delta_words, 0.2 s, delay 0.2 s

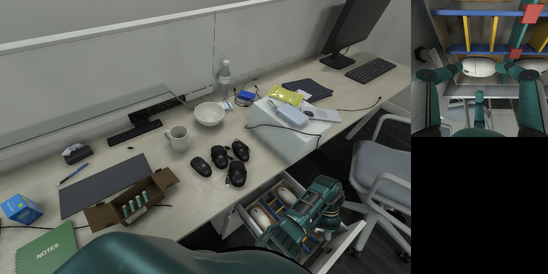R 448 768 212, 21 97 14, -10 -13 99, 72, tips 0 -44 152, 37 21 152, -40 23 152. Base. Head 41 49. Camera 1390, 0 76 65, 100 0 0

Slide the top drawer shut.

R left 2 up 41 near 1 tipaway 1 ccw 2 tipright 2 open 1t500500500i502501501m501500500 B500500500
